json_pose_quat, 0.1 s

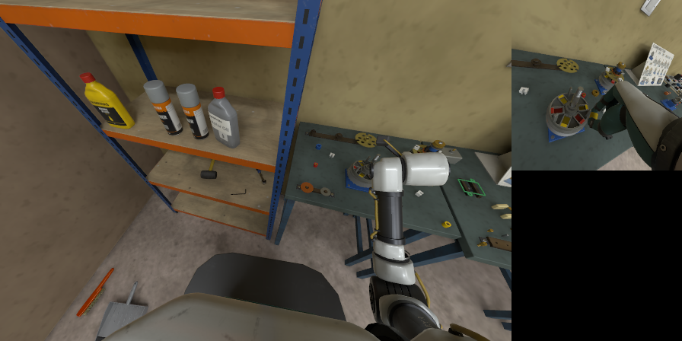R 501 -378 131, 25 4 -97, 69 -70 15, 4, tips 15 30 125, 16 54 126, 6 45 62, -10 42 56, -22 42 51. Base. Head 9 51. Camera 80 8 604, 60 10 -79, 15 -99 -1
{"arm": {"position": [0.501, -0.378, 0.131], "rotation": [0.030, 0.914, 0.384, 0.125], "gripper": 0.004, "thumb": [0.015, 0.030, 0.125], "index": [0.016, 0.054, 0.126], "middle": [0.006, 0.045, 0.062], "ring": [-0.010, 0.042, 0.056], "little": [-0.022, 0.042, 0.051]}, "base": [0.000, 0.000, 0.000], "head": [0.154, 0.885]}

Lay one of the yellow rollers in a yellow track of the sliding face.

{"arm": {"position": [0.521, -0.379, 0.139], "rotation": [0.059, 0.850, 0.509, 0.120], "gripper": 0.000, "thumb": [0.017, 0.042, 0.121], "index": [0.018, 0.040, 0.122], "ring": [-0.010, 0.044, 0.056]}}
